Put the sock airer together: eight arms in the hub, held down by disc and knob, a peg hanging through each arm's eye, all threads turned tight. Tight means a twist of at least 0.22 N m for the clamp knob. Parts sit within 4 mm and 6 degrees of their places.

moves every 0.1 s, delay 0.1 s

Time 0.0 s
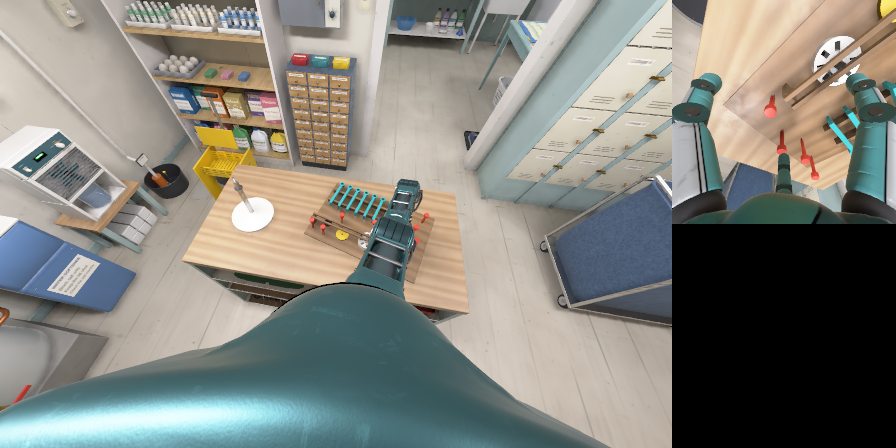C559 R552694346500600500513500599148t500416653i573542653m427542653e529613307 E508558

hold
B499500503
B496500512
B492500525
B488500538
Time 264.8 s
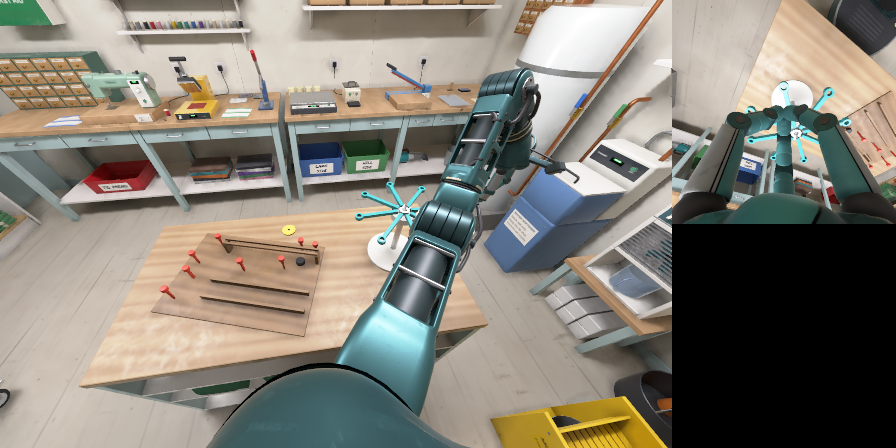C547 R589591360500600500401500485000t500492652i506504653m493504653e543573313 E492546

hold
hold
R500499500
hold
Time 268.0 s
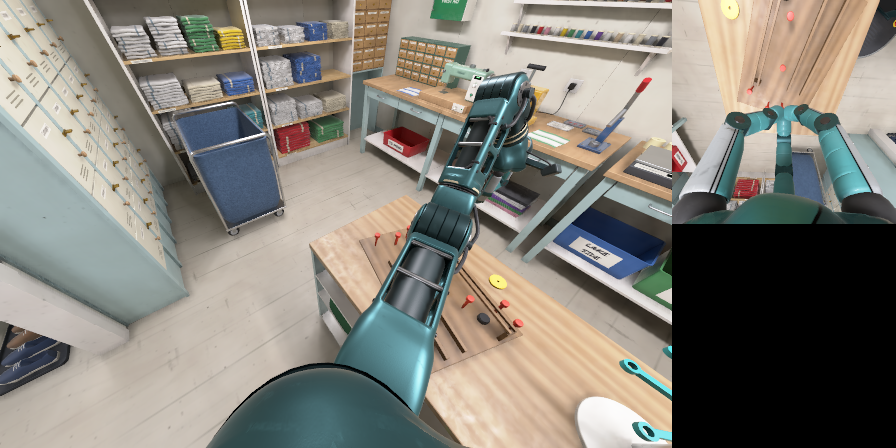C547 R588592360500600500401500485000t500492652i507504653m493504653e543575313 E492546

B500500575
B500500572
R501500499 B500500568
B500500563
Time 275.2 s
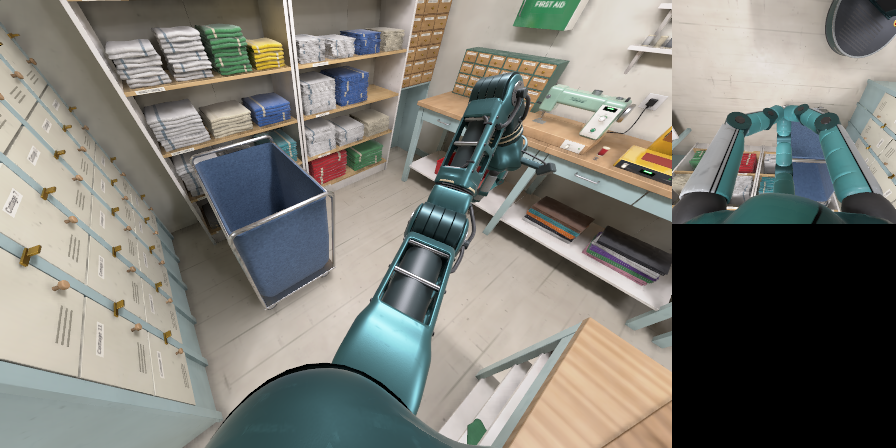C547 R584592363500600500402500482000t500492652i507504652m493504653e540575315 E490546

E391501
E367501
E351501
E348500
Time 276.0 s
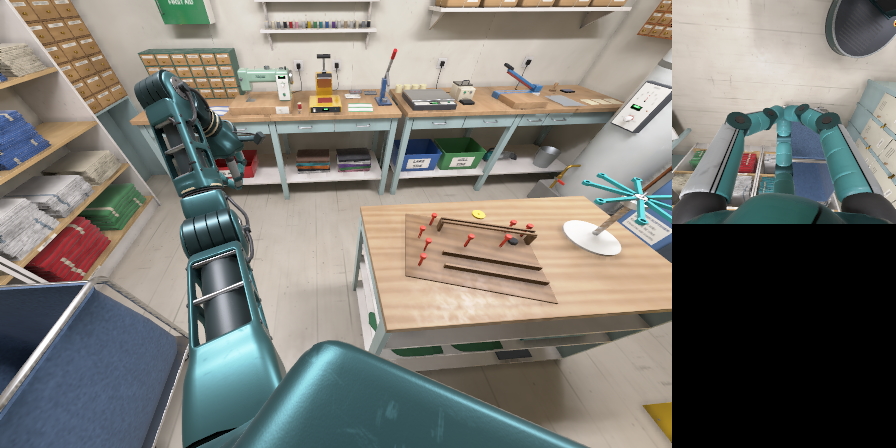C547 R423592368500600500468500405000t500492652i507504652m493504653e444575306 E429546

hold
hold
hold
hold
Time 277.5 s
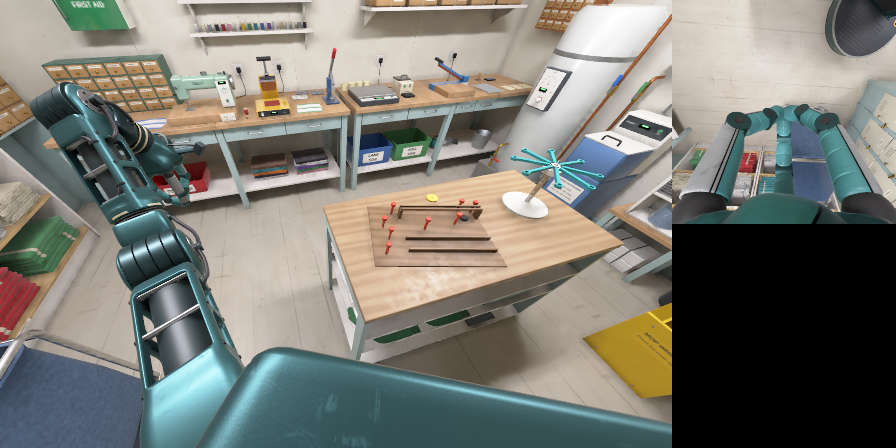C547 R403592355500600501483501401000t500492652i507504653m493504653e432575298 E420546

R499501501 B528499458
B533499451
R500501501 B537498444
B541498436
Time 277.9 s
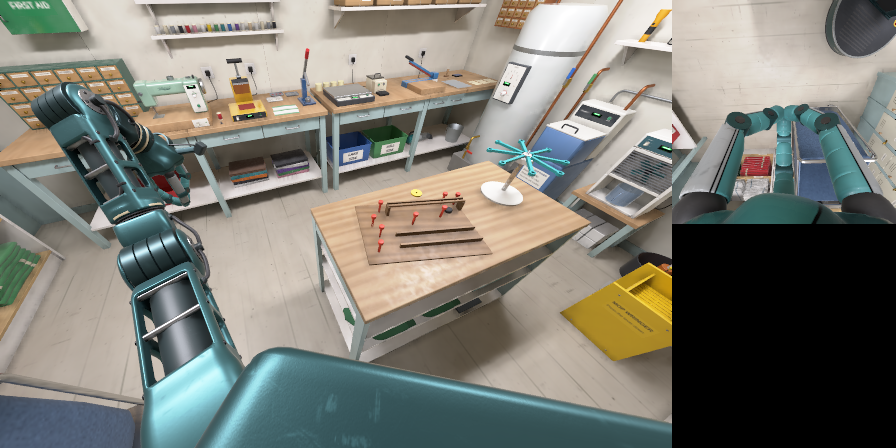C547 R403592355500600501483501401000t500492652i507504653m493504653e432575300 E420546

B545497431
R500500501 B548497426
B550496422
R500500501 B552496419
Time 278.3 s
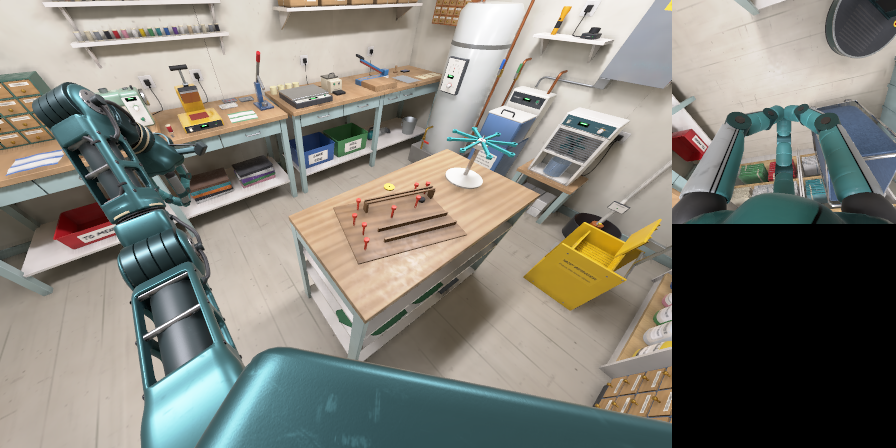C547 R404592356500600500483501401000t500492652i507504653m493504653e433575300 E420546

B554496418
B553496418
B553496417
B552496419
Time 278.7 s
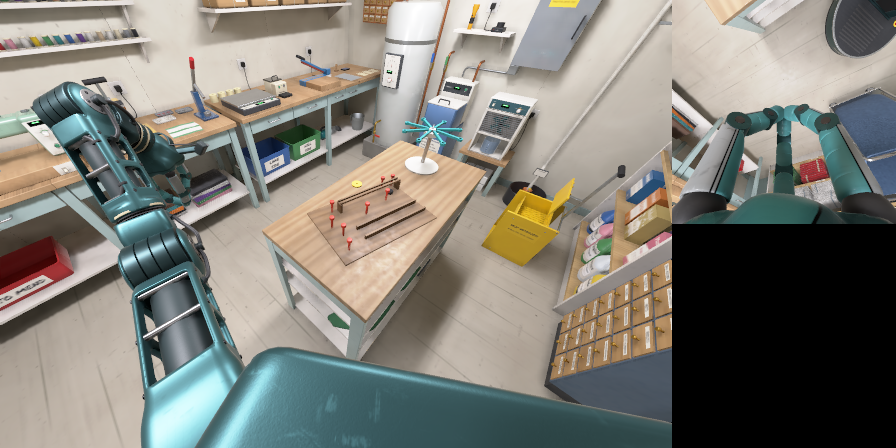C547 R404592356500600500483500401000t500492652i507504653m493504653e433575298 E420546

B551496422
B549496425
B545496431
B542497436
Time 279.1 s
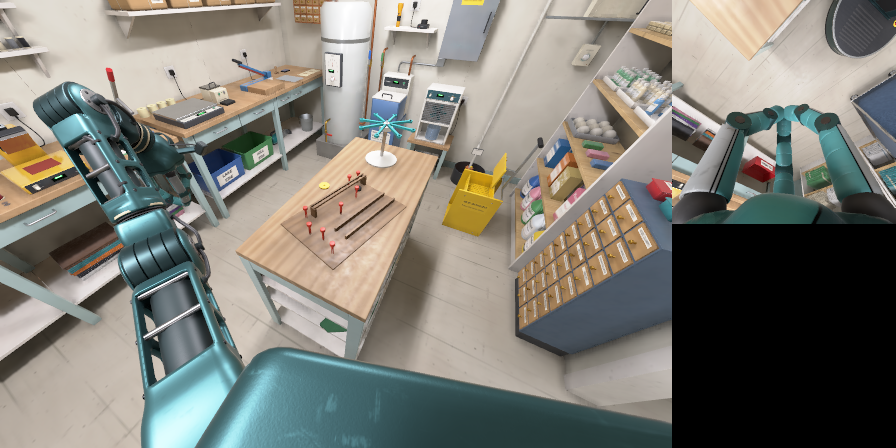C547 R404592356500600500483500401000t500492652i507504653m493504653e433575300 E420546

B538497443
B533498450
R500500499 B528498458
B523498466
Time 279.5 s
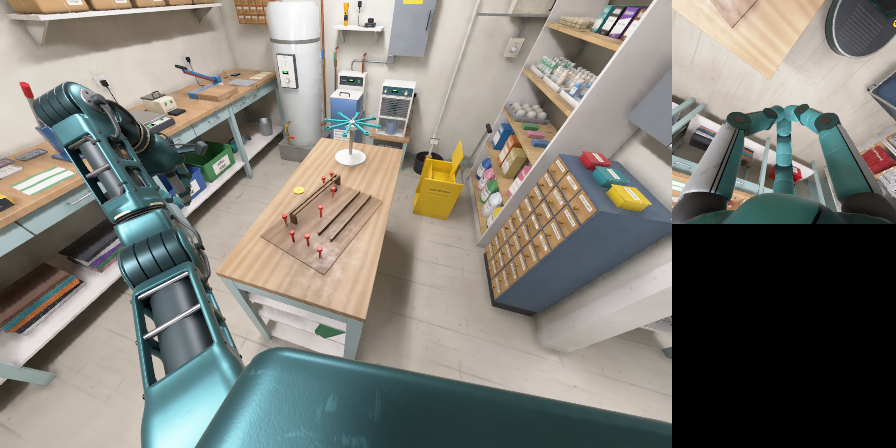C547 R404592356500600500483500402000t500492652i507504653m493504653e434575297 E420546

B517499474
B511499484
R500499498 B506499491
B504499497
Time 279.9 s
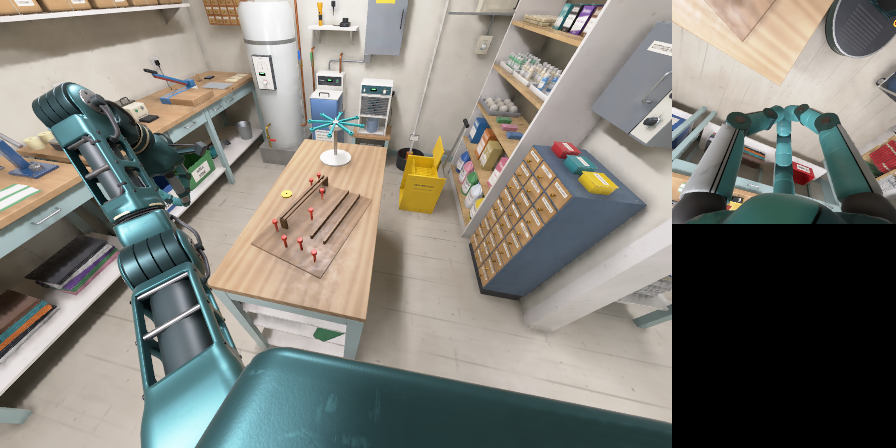C547 R404593355500600500483500401000t500492652i507504653m493504653e433575297 E420546

B507499498
B515499499
B523499500
B530499504
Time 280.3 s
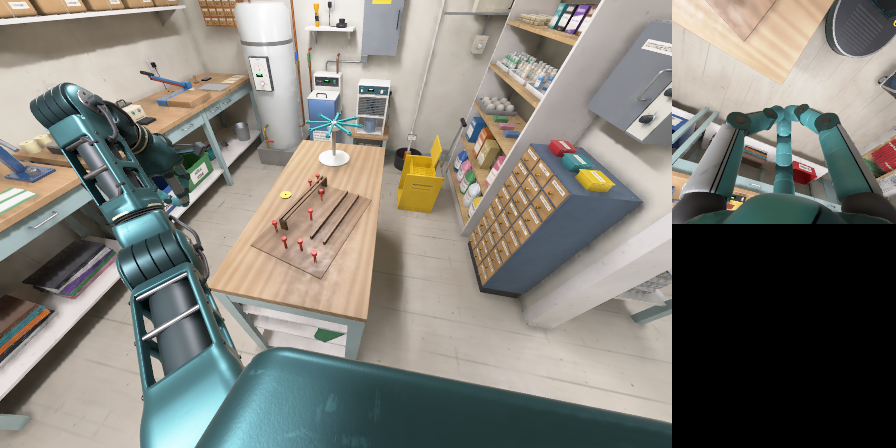C547 R403592355500600501483501401000t500492652i507504653m493504653e430575298 E420546

B537500507
B544500508
B550500507
R499500500 B555500506
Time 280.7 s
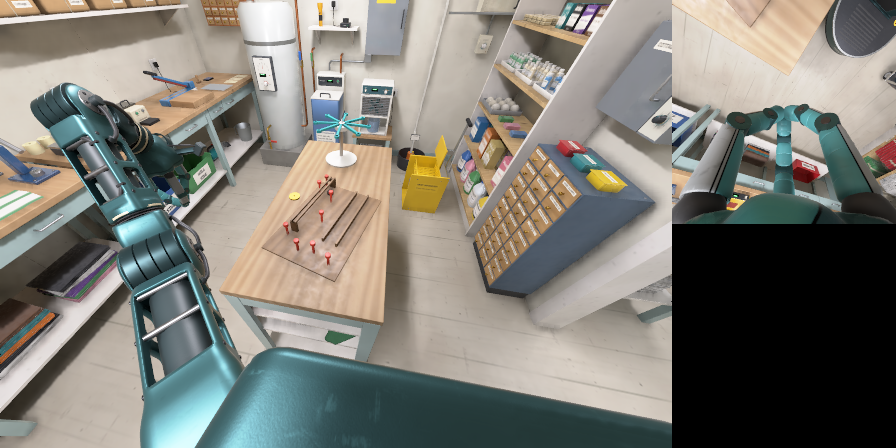C547 R403592355500600500483500401000t500492652i507504653m493504653e432575297 E420546

B559501507
B563501507
R499500500 B567501505
B571501503
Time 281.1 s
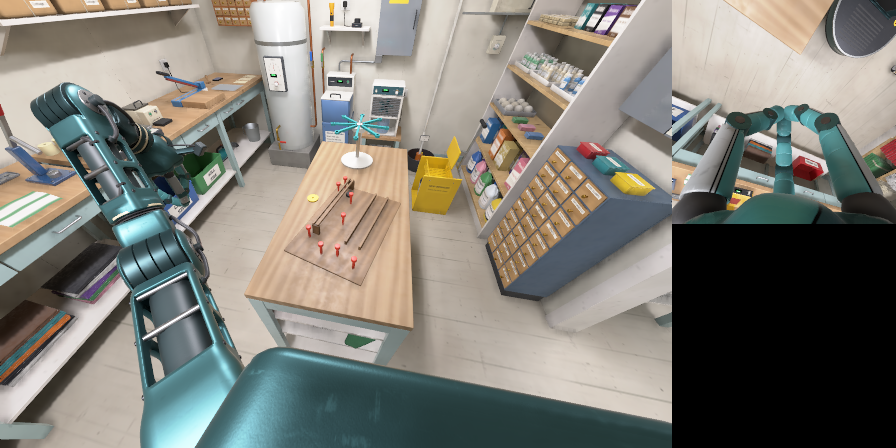C547 R403592355500600500483500401000t500492652i507504653m493504653e432575297 E420546

B573501503
B573502503
B573502502
B572501500
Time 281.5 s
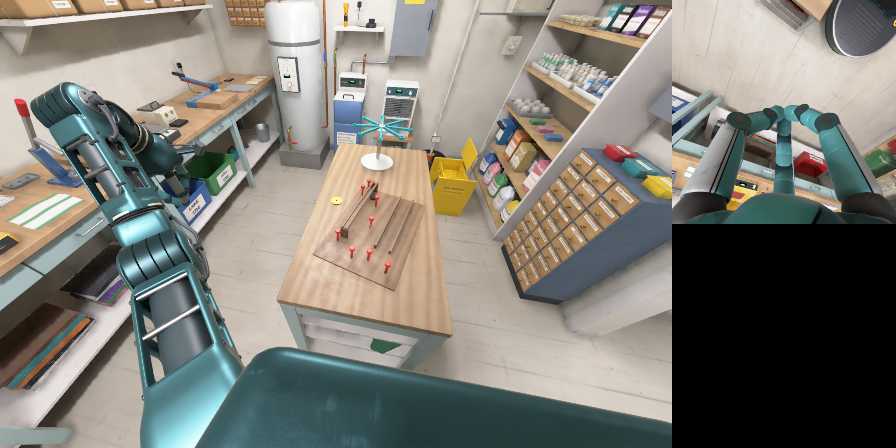C547 R403592355500600500483500401000t500492652i507504653m493504653e429575297 E420546

B572501498
B569501499
B567501499
B564501498
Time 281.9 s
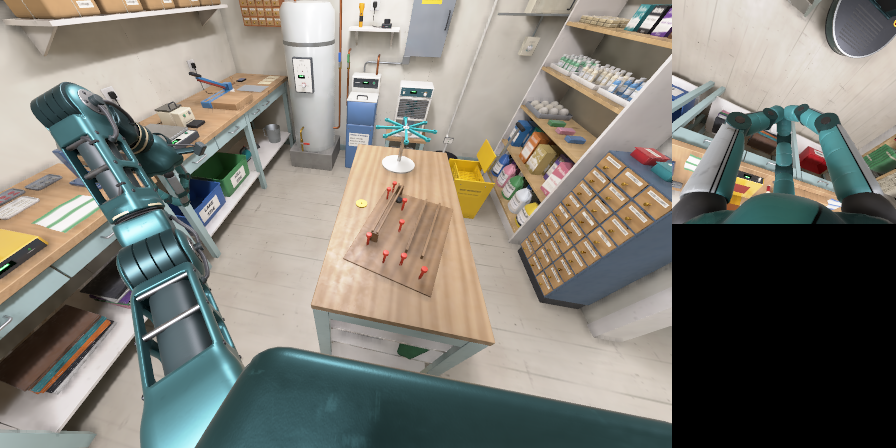C547 R403592355500600500483500401000t500492652i507504653m493504653e429575298 E420546

B559501498
B554501498
B548501498
B542500497
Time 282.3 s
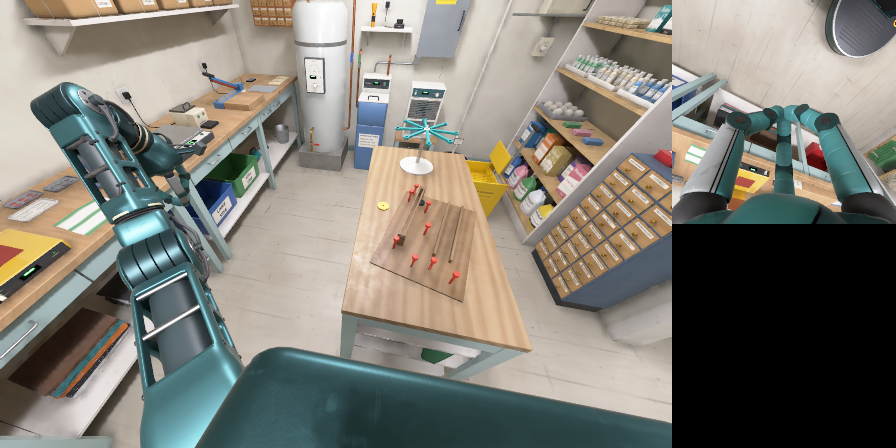C547 R403592355500600500483500401000t500492652i507504653m493504653e431575297 E420546

B536500497
B529500499
B522501501
B515501500
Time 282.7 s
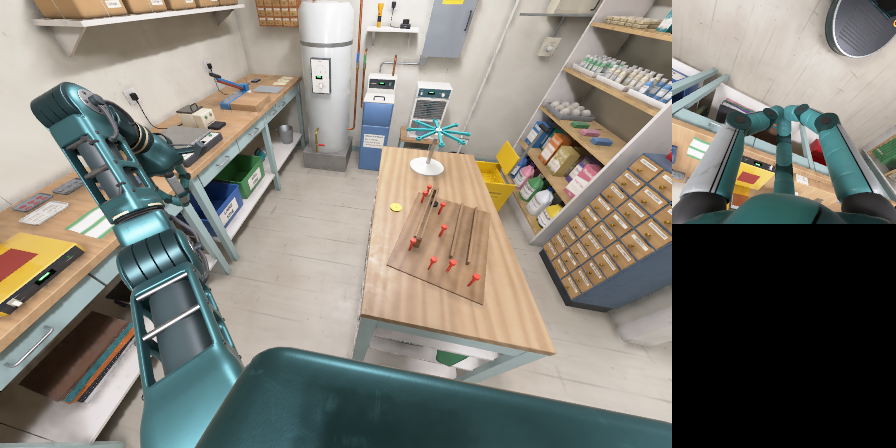C547 R403592355500600500483500401000t500492652i507504653m493504653e432575297 E420546

B507501499
B505500494
B511500484
B522500468
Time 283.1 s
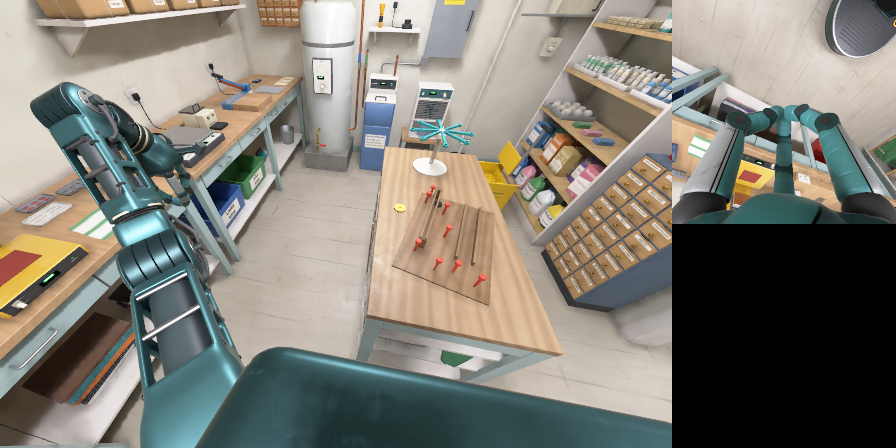C547 R403592355500600501483501401000t500492652i507504653m493504653e432575298 E420546

R497502502 B532499452
B540498438
B546497429
R501501502 B549497426
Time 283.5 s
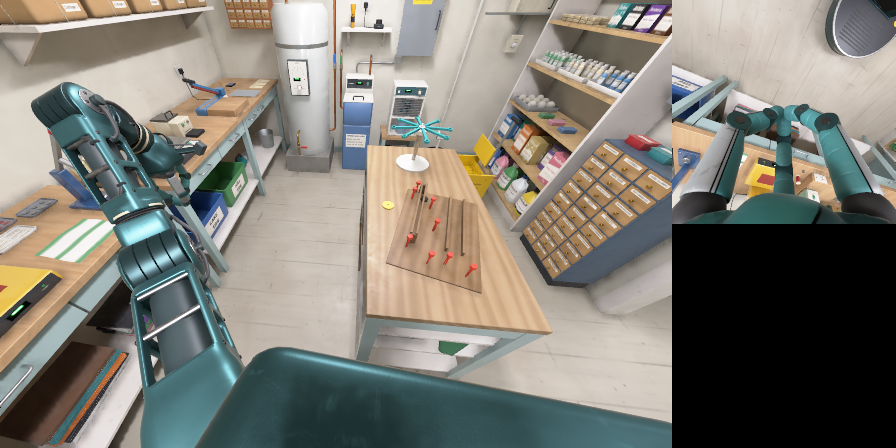C547 R403592356500600501483501401000t500492652i507504653m493504653e433575300 E420546

B548497426
B546497429
B541497437
B534498448
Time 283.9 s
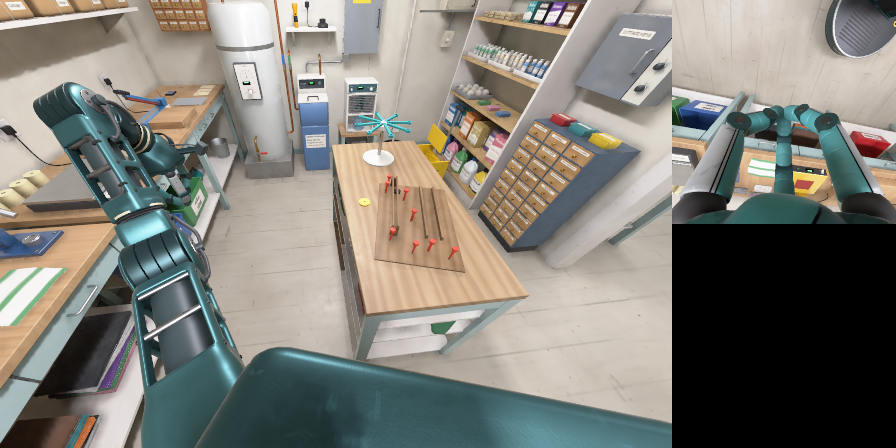C547 R404592356500600500483500402000t500492652i507504653m493504653e433575297 E420546

R500499499 B524499463
B514499479
hold
R502498497
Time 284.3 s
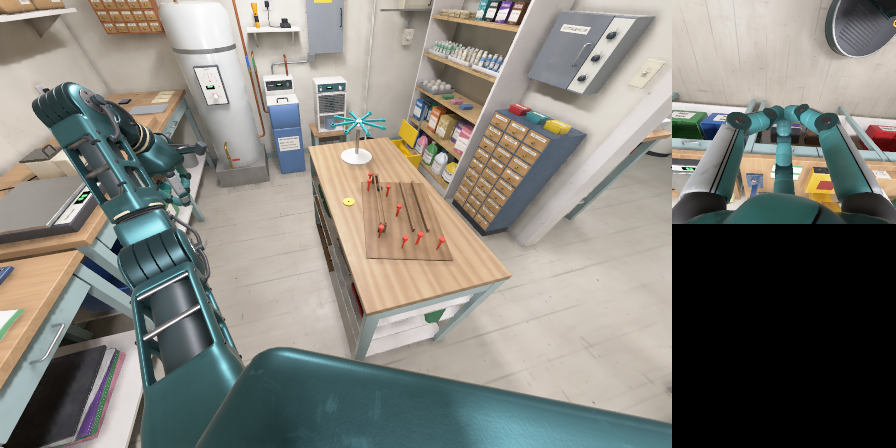C547 R404593355500600500483500401000t500492652i507504653m493504653e434575297 E420546

hold
hold
hold
hold
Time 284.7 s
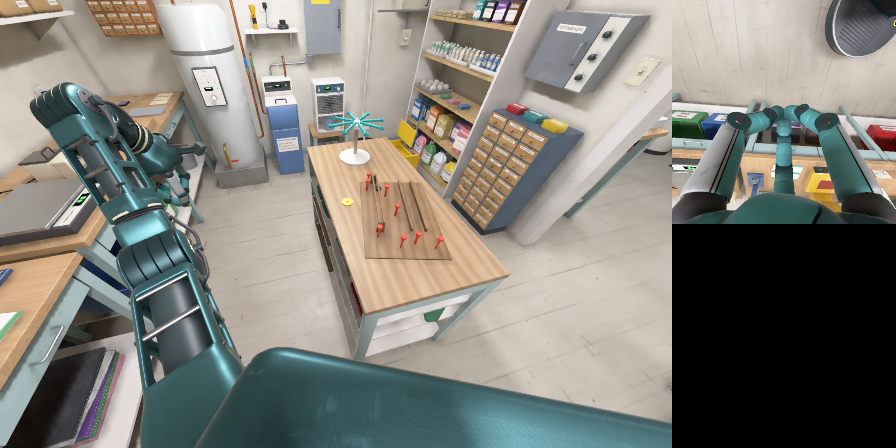C547 R403592355500600501483501401000t500492652i507504653m493504653e432575297 E420546

hold
R501499500
hold
hold
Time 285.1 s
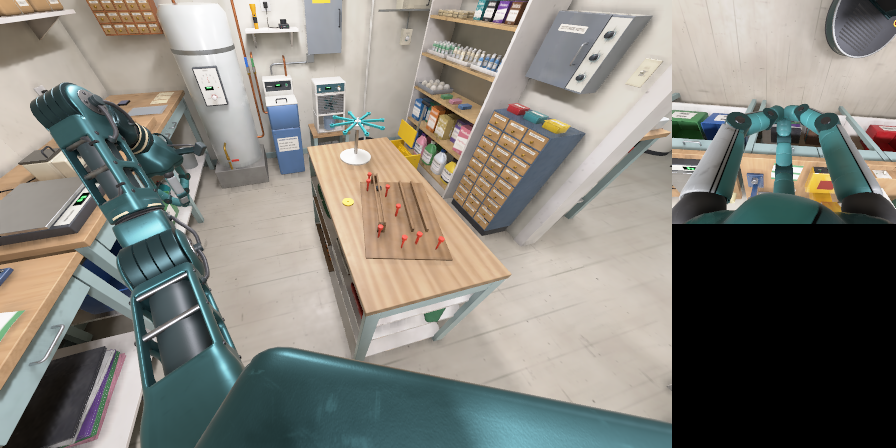C547 R403592355500600500483500401000t500492652i507504653m493504653e433575297 E420546

B500500496
B500500483
B500500465
R502500501 B500500449
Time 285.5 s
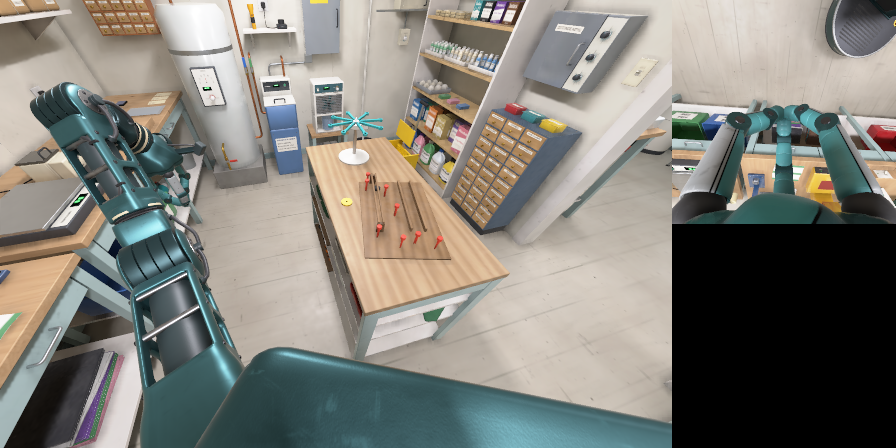C547 R403592355500600501483501401000t500492652i507504653m493504653e434575299 E420546

R503500502 B500500441
B500500439
B500500446
B500500461
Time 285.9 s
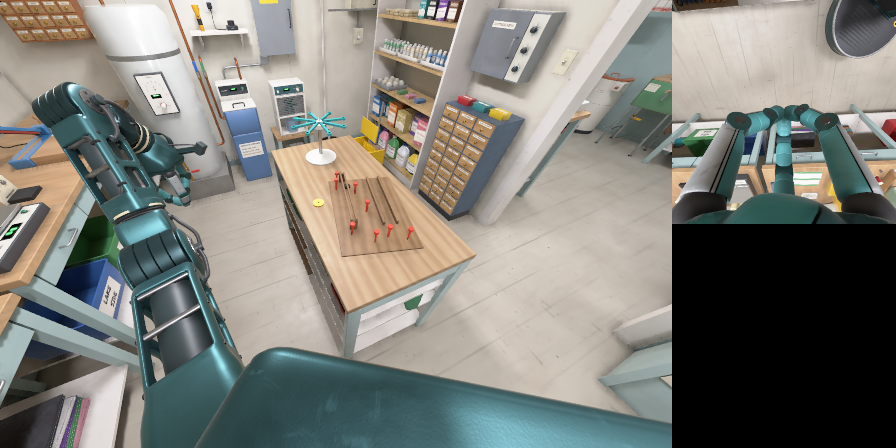C547 R403592355500600500483500402000t500492652i507504653m493504653e433575297 E420546

B500500480
R498500498 B506500496
R497500498 B520500502
R496501499 B535500503
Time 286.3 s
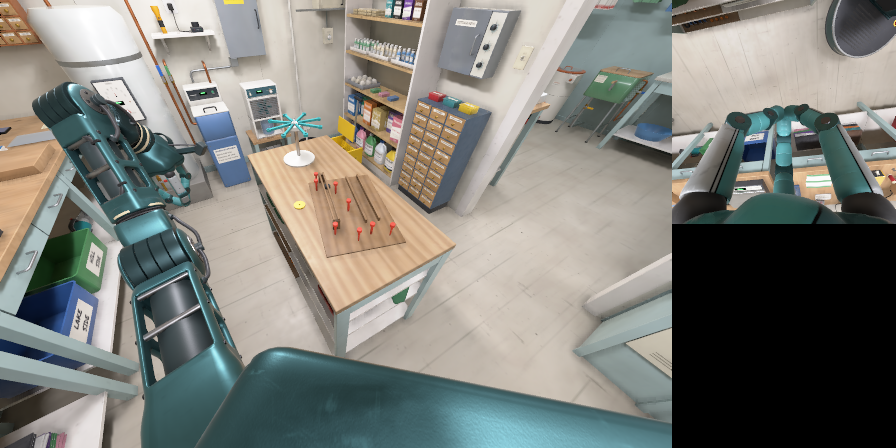C547 R403592355500600500483500401000t500492652i507504653m493504653e430575298 E420546

B545500503
B546500503
B539500502
B523500502
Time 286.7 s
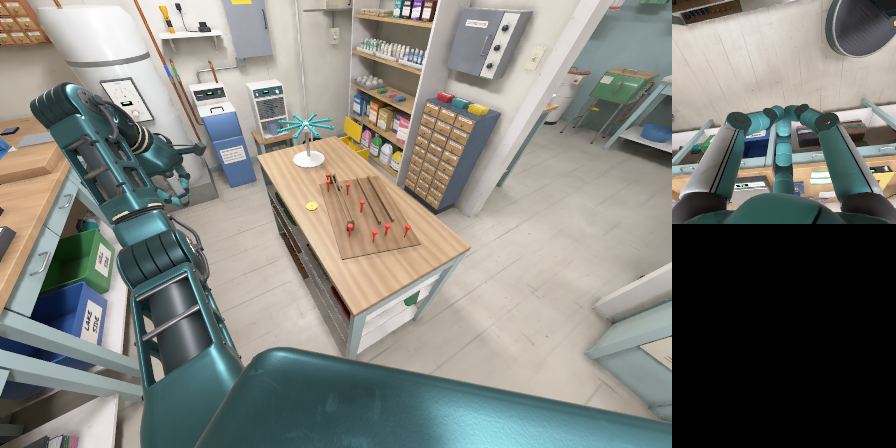C547 R403593355500600500483500401000t500492652i507504653m493504653e434575297 E420546

B509500498
B506500490
B512500477
R499501502 B520500466
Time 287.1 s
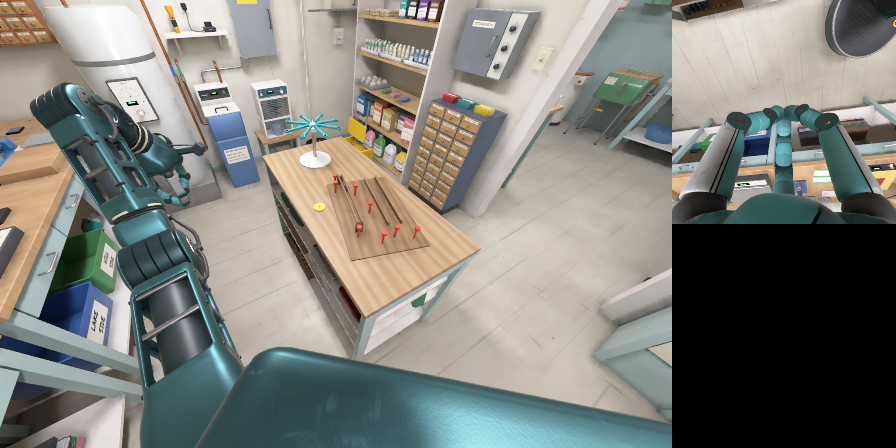C547 R403591355500600501483501402000t500492652i507504653m493504653e431575299 E420546

B528499457
B535499449
B540498441
R502499501 B543498434
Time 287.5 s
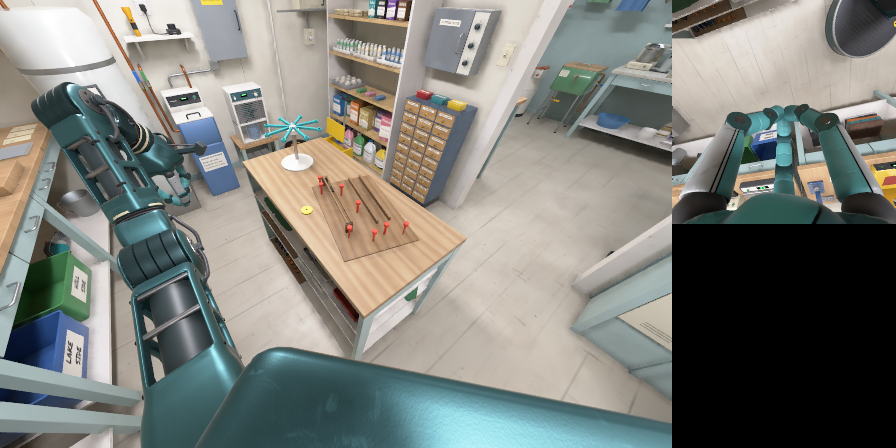C547 R403592355500600500483501401000t500492652i507504653m493504653e433575299 E420546

B547497427
R500501501 B551497423
B553496421
B554496420
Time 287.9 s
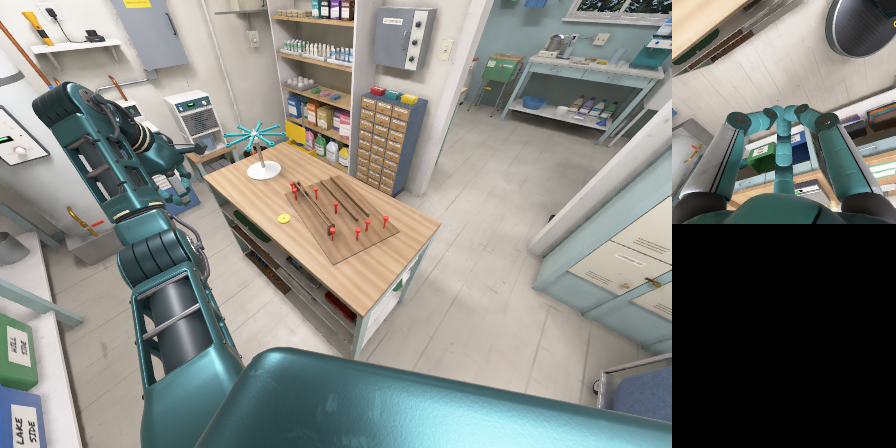C547 R403592356500600501483501401000t500492652i507504653m493504653e432575300 E420546

R501500501 B553496420
B552496422
B549496425
B546497431
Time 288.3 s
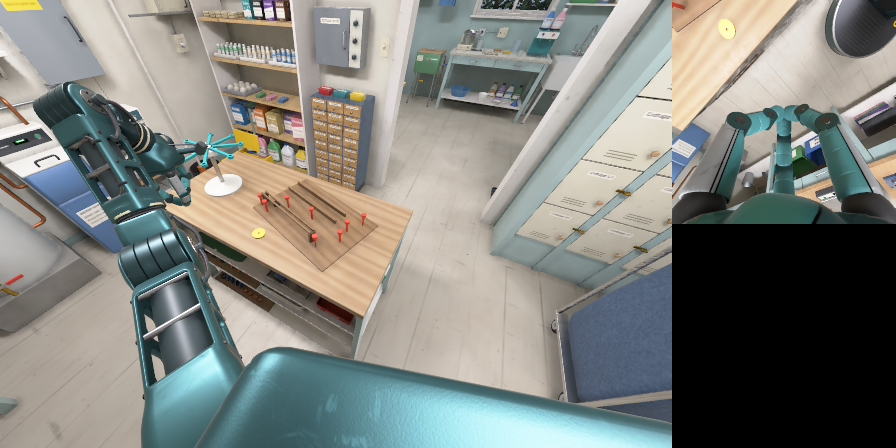C547 R404592356500600500483500402000t500492652i507504653m493504653e433575298 E420546

B542497438
R499500499 B538498445
B532498453
R501499499 B526498462
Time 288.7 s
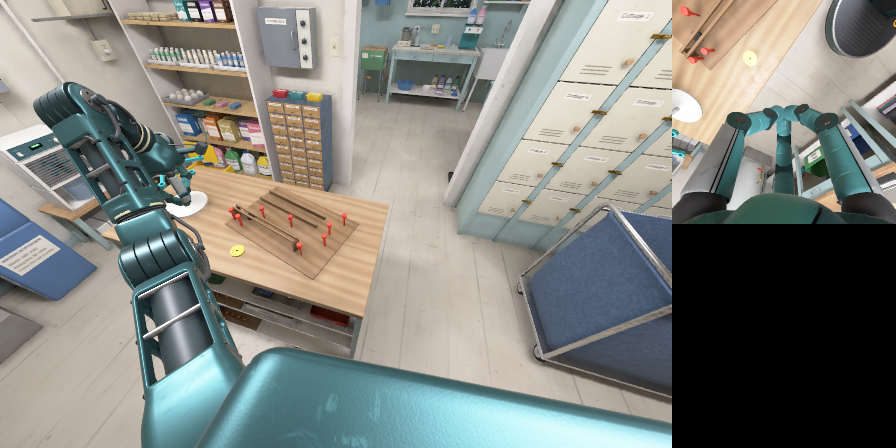C547 R403593355500600500483500401000t500492652i507504653m493504653e433575299 E420546

B518499472
R502499499 B511499484
R500499498 B505499494
B504499498
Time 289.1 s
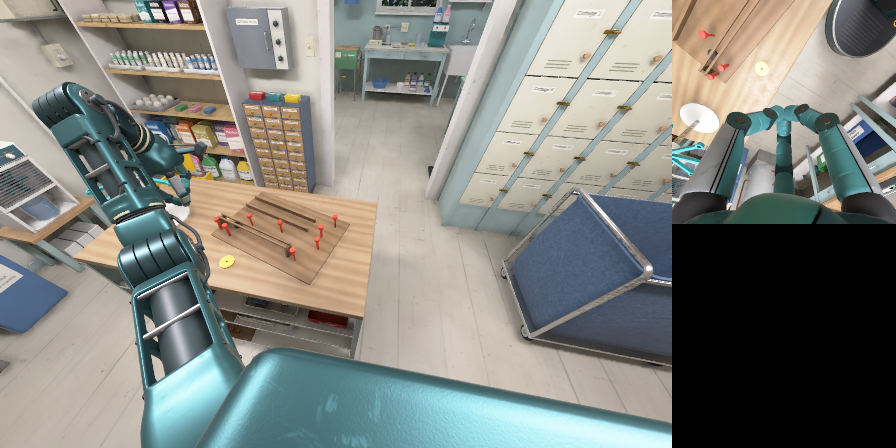C547 R403593355500600500483500401000t500492652i507504653m493504653e433575297 E420546

B509499499
R500500500 B517499499
B524499501
B530499503
